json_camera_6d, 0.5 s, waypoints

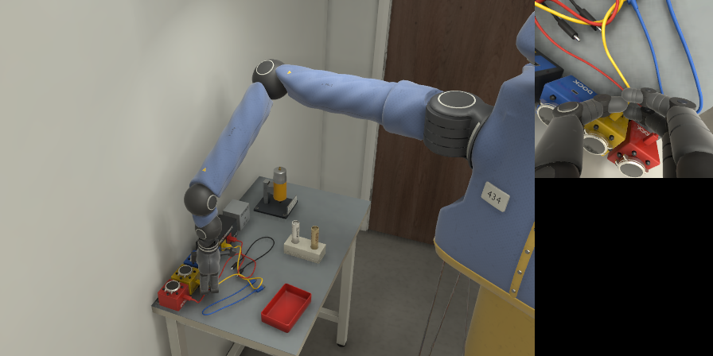R -187 334 1727, -8 75 66, 17 66 -73, 0, tips 0 -6 158, 15 6 159, -15 10 160. Base. Camera 1243, -2 -84 -54
{"arm": {"position": [-0.187, 0.334, 1.727], "rotation": [0.982, -0.054, 0.181, 0.171, 0.663, -0.729], "gripper": 0.000, "thumb": [0.000, -0.006, 0.158], "index": [0.015, 0.006, 0.159], "middle": [-0.015, 0.010, 0.160]}, "base": [0.000, 0.000, 0.000]}

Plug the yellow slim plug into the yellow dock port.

{"arm": {"position": [-0.197, 0.332, 1.730], "rotation": [0.983, -0.052, 0.176, 0.166, 0.662, -0.731], "gripper": 0.000, "thumb": [0.000, -0.005, 0.156], "index": [0.015, 0.004, 0.158], "middle": [-0.015, 0.004, 0.159]}, "base": [0.000, 0.000, 0.000]}
